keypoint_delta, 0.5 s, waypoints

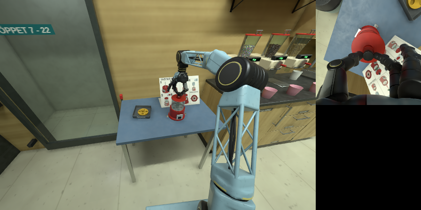R 175 455 818, 0 100 0, -66 0 75, 27, tips 0 -26 175, 30 95 176, 0 24 177, -30 94 176. Base. Head -6 35. Camera 702, 0 58 81, 100 0 0

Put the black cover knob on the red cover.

R500503500466501504535501498t500514495i500500500m500478492r500500500 B500500500 E499501
